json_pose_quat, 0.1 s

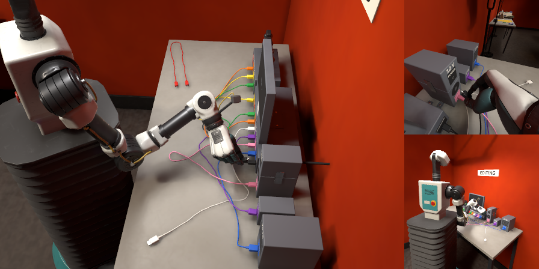R 463 -373 135, 49 -27 -83, -49 -87 0, 3, tips 17 34 125, 16 60 126, 7 45 63, -10 43 56, -22 41 52. Base. Camera -6 -1001 1089, 31 60 -73, 89 -46 0
{"arm": {"position": [0.463, -0.373, 0.135], "rotation": [0.073, 0.926, -0.241, 0.282], "gripper": 0.003, "thumb": [0.017, 0.034, 0.125], "index": [0.016, 0.060, 0.126], "middle": [0.007, 0.045, 0.063], "ring": [-0.010, 0.043, 0.056], "little": [-0.022, 0.041, 0.052]}, "base": [0.000, 0.000, 0.000]}

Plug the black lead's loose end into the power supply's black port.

{"arm": {"position": [0.463, -0.372, 0.136], "gripper": 0.000, "thumb": [0.017, 0.041, 0.122], "index": [0.017, 0.052, 0.124], "middle": [0.007, 0.046, 0.063], "little": [-0.021, 0.041, 0.051]}, "base": [-0.002, -0.006, 0.002]}
